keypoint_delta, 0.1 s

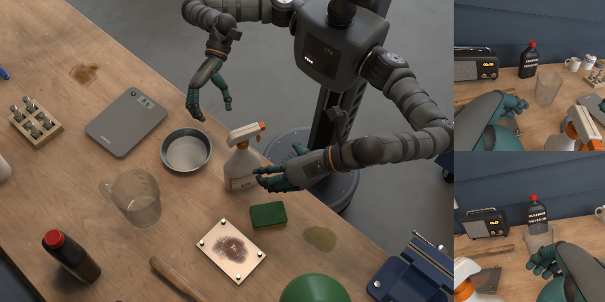R -60 1007 706, 30 68 -67, -88 -6 -46, 61, tips 15 10 124, 21 85 125, 4 85 125, -12 86 122, -27 88 110. L 90 969 540, -44 70 57, 78 -1 62, 96, tips 15 12 123, 21 -106 124, 4 -106 125, -13 -107 122, -28 -104 102. Camera 1232, -2 86 50, 100 3 0

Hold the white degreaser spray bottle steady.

R513519504511471476499475481t500498500i500501500m500501500r500500500 L482509500492485510490481512
